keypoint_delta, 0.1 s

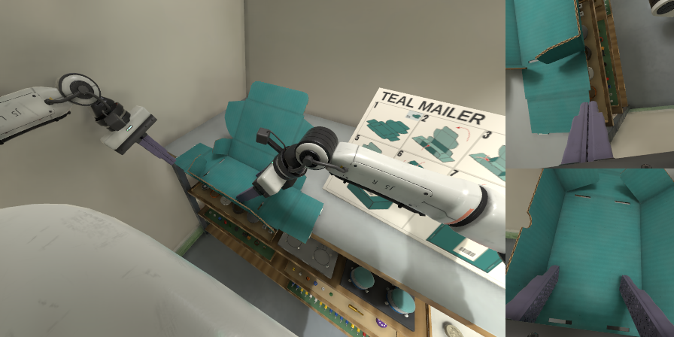R -4 406 319, -46 83 32, 57 0 82, 90. L -271 377 406, 38 91 15, -53 35 -77, 0. Base. Head 28 46. Camera 1225, 0 72 70, 100 0 0

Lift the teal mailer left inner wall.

R500511500499501495504502502 L471547473513486544516474547 B500500500
